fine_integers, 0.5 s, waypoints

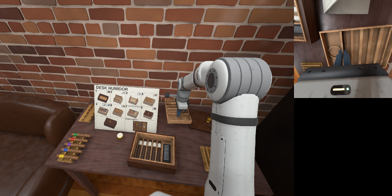R 583 143 130, 0 0 -100, 96 27 0, 4. Base. Camera 6 175 707, 74 22 -64, 29 -96 0
58296,14272,13046,-18951,-25052,-79,413,0,0,0

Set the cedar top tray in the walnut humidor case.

43408,7411,13189,-12932,-28628,-32,0,-9,-1,-2
